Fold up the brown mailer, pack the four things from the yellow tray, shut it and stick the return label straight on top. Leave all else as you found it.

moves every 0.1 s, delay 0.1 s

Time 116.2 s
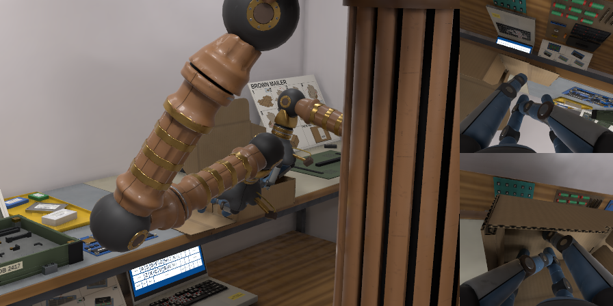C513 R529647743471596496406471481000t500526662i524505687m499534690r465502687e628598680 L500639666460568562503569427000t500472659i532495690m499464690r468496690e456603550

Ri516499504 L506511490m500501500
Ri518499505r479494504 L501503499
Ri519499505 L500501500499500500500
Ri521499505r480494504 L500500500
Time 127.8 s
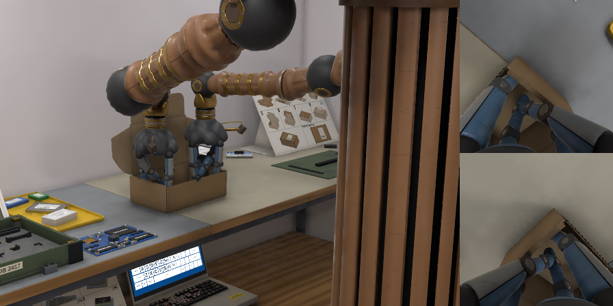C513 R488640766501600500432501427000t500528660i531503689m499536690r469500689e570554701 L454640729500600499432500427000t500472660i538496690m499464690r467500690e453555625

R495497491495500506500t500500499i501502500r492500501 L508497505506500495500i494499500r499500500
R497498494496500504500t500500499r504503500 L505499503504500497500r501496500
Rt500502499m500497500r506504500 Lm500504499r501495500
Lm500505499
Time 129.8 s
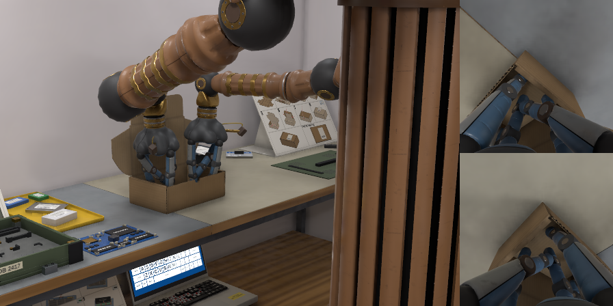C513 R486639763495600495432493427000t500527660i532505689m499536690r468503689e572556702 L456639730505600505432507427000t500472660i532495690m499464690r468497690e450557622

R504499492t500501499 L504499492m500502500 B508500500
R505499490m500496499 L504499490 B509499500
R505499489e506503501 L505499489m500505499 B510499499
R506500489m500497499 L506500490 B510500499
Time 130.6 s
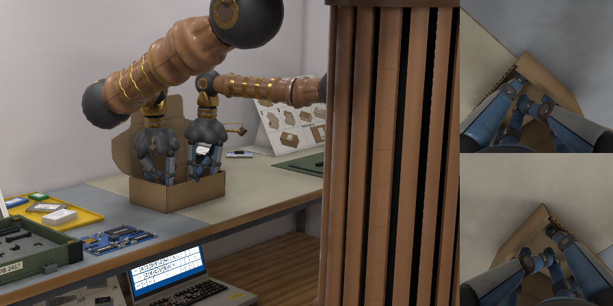C513 R487639763495600496431493427000t500527660i532505689m499535690r468503689e579564710 L456639730504600505432507427000t500472660i532495690m499464690r468497690e441561622

R507499486500499500500 L507499486 B515499499
R507499485 L507499485 B515499499
R507500485m500497499 L508499485m500501500 B515499499
R507500484 L507499484 B516499499
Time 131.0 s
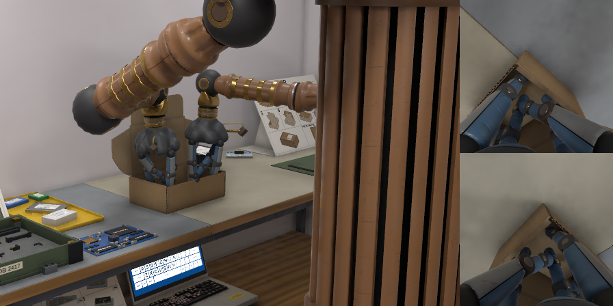C513 R487639763495600496432493427000t500527660i532505689m499536690r468503689e583570716 L456639730504600505432507427000t500472660i532495690m499464690r468497690e434565623

R508499483 L508499484e496503492 B517499499
R508499484 L507500484m500503499 B517499499
R507500484 L507500484 B517500499
R508500484t500502499m500498500 L507500483 B517500499
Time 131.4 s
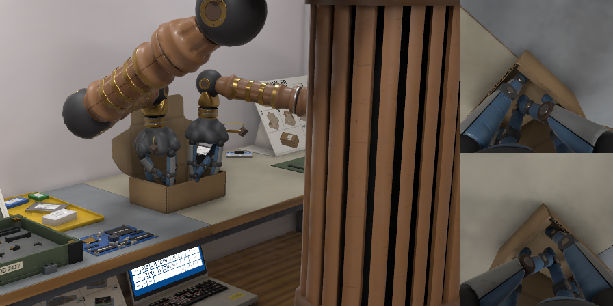C513 R487639763495600496432493427000t500527660i532505689m499535690r468503689e585575721 L456639730504600506432507427000t500472660i532495690m499464690r468497690e428568624

R507499484 L508499483 B516499499
R508499484 L508499484 B516499499
R508499484e507504498 L509499484 B517499499
R507500484t500502498 L508499484t500498499 B517499499
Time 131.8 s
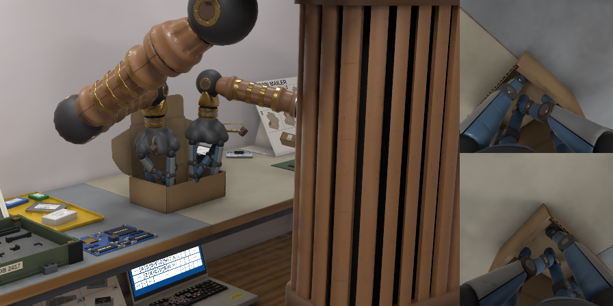C513 R487639763495600496431493428000t500528660i532505689m499537690r468503689e587579725 L457639730504600506432507427000t500472660i532495690m499464690r468497690e423571626

R507500485 L507500485 B516499500
R507499484499499500500 L507500485t500499499 B516499499
R507498485t500501499 L506499484500499500500t500498499 B515499499
R507499486 L507499485e498502493 B515499499
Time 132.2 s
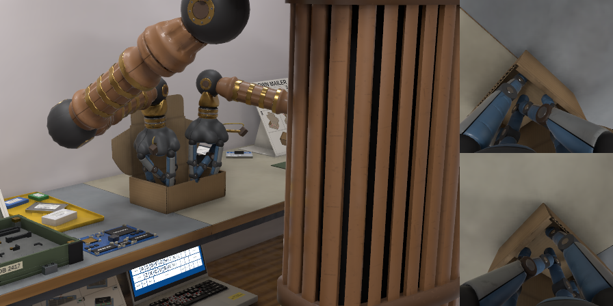C513 R487639763495600495432493427000t500528660i532505689m499537690r468503689e587581728 L456639730504600506432507427000t500471660i532495690m499464690r468497690e420573627

R506500486 L507499486t500499499 B514499499
R506500487t500501499 L506499487t500499499 B513499499
R506500487 L506500488m500502500 B513500500
R506499488t500500499 L506499488 B512500500
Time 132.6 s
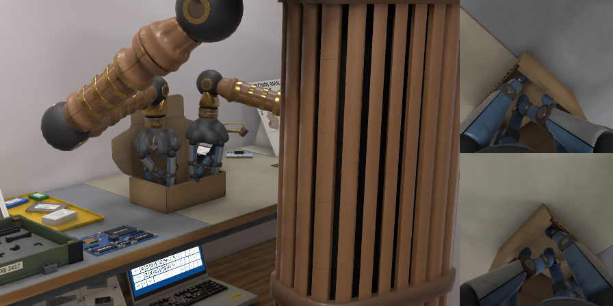C513 R487639763495600495432493427000t500528660i532505689m499537690r468503689e588585731 L456639730504600506432507427000t500471659i532495690m499464690r468497690e416575628

R505499490 L505500489m500502500 B511499499
R505499490 L504499490 B510499499
R505499491t500499501 L505499491 B509500500
R504500492t500498502 L504499492 B508500500
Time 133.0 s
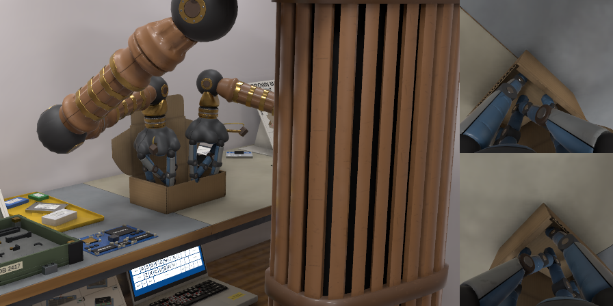C513 R487639763495600495432493428000t500527660i532505689m499536690r468503689e588587733 L456639730504600506432507427000t500471660i532495690m499462691r468497690e414577630

R503499493 L503499492m500504499 B507499499
R503499494m500497499 L503500494t500499499 B506499499
R503500495 L503500495 B505500500
R502499496t500500501m500497500 L503499496m500502500 B504500500
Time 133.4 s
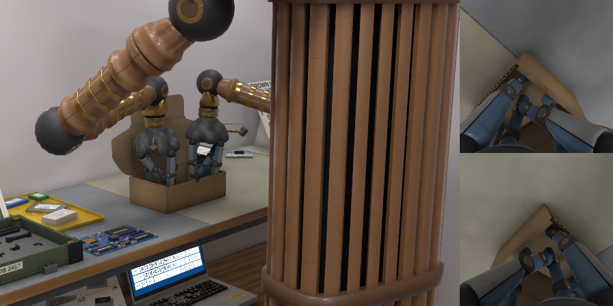C513 R487639763495600495431493428000t500526662i532505689m499534690r468503689e588589735 L456639730504600505432507427000t500471660i532495690m499463690r468497690e412578631

R501499496m500498500 L501499497 B503500500
Rt500501499 L501499498
Rt500504496 Lm500505499
Rt500504496 Lt500499499
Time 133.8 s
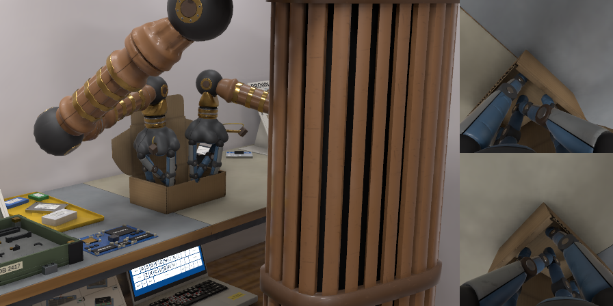C513 R487639763495600495431493428000t500526662i532505689m499535690r468503689e588589735 L456639730504600505432507427000t500471660i532495690m499462691r468497690e412578631

Rt500501499
Rt500501499
Lt500499499
Rt500501499
hold
Lt500500499
Rt500501499
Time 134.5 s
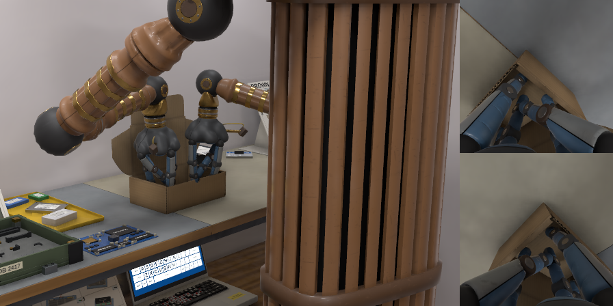C513 R487639763495600495431493428000t500526662i532505689m499536690r468503689e588589735 L456639730504600505432507427000t500472660i532495690m499463691r468497690e412578631

hold
R499492497 Lt500502502m500503499
R494478492 Lt500503502
R494468491499504503500e499486514
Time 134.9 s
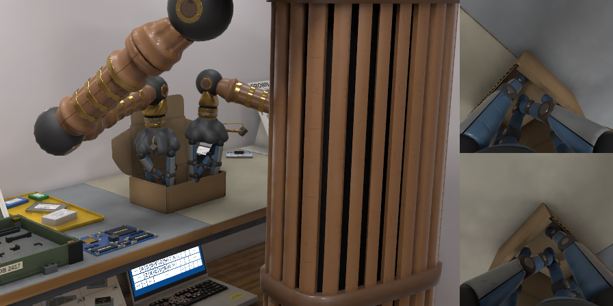C513 R487638763495600495431493428000t500526662i532505689m499536690r468503689e588589735 L456639730504600505432507427000t500473660i532495690m499464690r468497690e412578631

R500469496496512508500e513493507 Lt500501501m500501500
R508474502494519513500e521508492 L502500502501495499500t500498499m500501500
R513479506493522515500 L504502508504484498500
R520481516494515513500 L505504512506475497500m500502500
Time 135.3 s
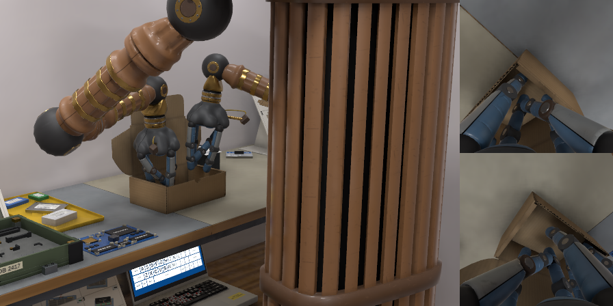C513 R486624761480598492420479444000t500526662i532505689m499536690r468503689e595591733 L457639731505600507436509423000t500474662i532495690m499465690r468497690e413581630

R527482531497500509500 L506505515506472497500
R530484542499489505500 L506507519506472497500m500503499
R529485544500485504500 L507509523506473498500m500504499
R525486542500485504500 L508511523504474499500e519511513
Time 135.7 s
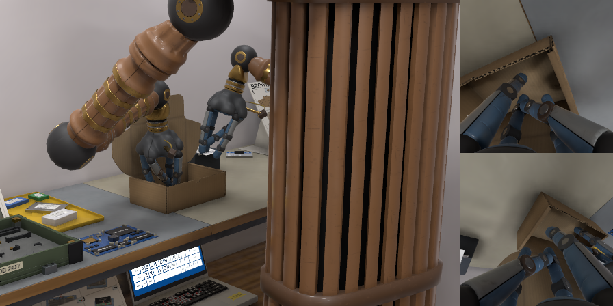C513 R496618773469594488423468445000t500526662i532505689m499536690r468503689e603589735 L459641738505599516469517407000t500474661i532495690m499465690r468497690e420587629

R521488540500485503500 L509511522502476500500e518506518
R510490539499486502500 L507511517501482500500e515505516
R494492540497489501500 L503511508501491501500e509504507
R483494541497490500500 L500512501i502499500
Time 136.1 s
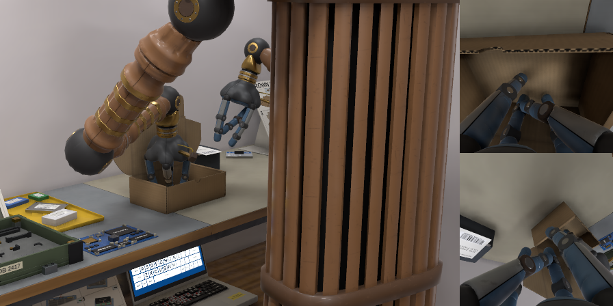C513 R504613792468592479439463430000t500526662i532505689m499536690r468503689e605578744 L462646748500598520503520402000t500474661i532495690m499465690r469497689e427591636

R472495536497493501500 L499513499r499498500
R462497530498496501500 Li502499500
R459498524498497501500 L500513500i500499500
R462498517497498502500
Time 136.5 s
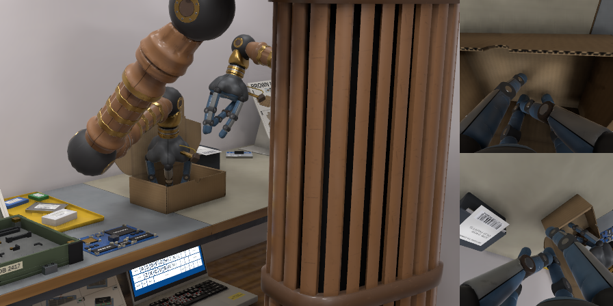C513 R493610807470590469448457426000t500526662i532505689m499536690r468503689e587561755 L462646748499598521505521402000t500474661i533495690m499465690r469497689e428591636

R465499512497498503500 Lr498498500
R468499496496498504500
R472499478494500506500e486502496
R490501471495504505500 Lr500498500
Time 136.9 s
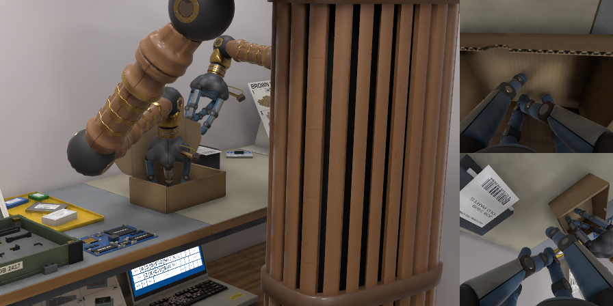C513 R477609811467586461454450427000t500526662i532505689m499536690r468503689e566549757 L462646748499598521505521402000t500474661i532495690m499465690r469497689e428592636

R511501473496508502500 Li499499499r498498501
R522501474496513500500 Lr498498501
R521501475495520498500i500501500 Lr499498501
R518501476495526497500 Li498499499r498498501
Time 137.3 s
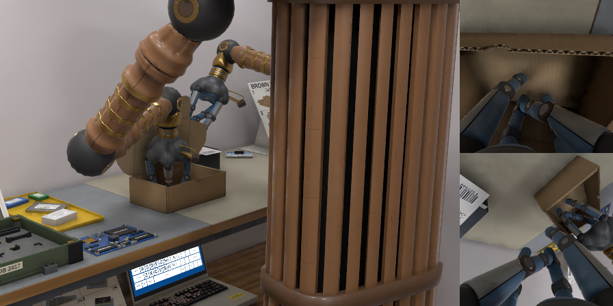C513 R478609799460583461448444436000t500526662i531505689m499536690r468503689e579564753 L462646748499598521505521402000t500474661i533495689m499465690r469497689e428592636

R513501478494529497500 Li499499500
R510501479494531498500e527536473 Lr499497500
R507501480493531498500i503502501 Lr501497499
R504502480493531498500 Li496499499
